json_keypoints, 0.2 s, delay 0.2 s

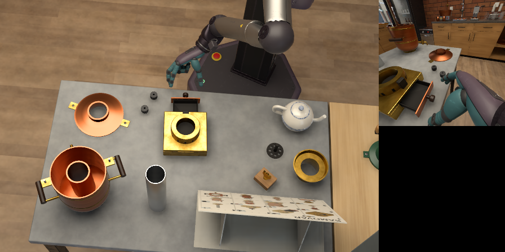R 429 -120 836, 55 27 -79, 44 -90 0, 93, tips 15 -7 124, 23 100 126, 6 102 126, -10 40 66, -21 39 60. Base. Camera 1344 281 2571, -40 -16 -90, -44 90 3
{"arm": {"points": [362.5, -152.3, 930.5, 404.0, -69.1, 836.1, 453.3, -170.4, 835.6], "thumb": [15.2, -6.9, 124.2], "index": [23.4, 100.0, 125.8], "middle": [5.8, 101.6, 125.5], "ring": [-9.7, 39.9, 66.3], "little": [-21.4, 39.2, 59.6]}, "base": [0.0, 0.0, 0.000]}

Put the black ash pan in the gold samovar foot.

{"arm": {"points": [365.2, -151.7, 913.7, 414.1, -83.8, 819.2, 448.5, -154.4, 818.9], "thumb": [15.3, 9.5, 124.7], "index": [23.4, 85.9, 125.4], "middle": [6.0, 82.2, 125.5], "ring": [-9.8, 39.9, 66.2], "little": [-21.2, 39.2, 59.7]}, "base": [0.1, -0.1, 0.000]}
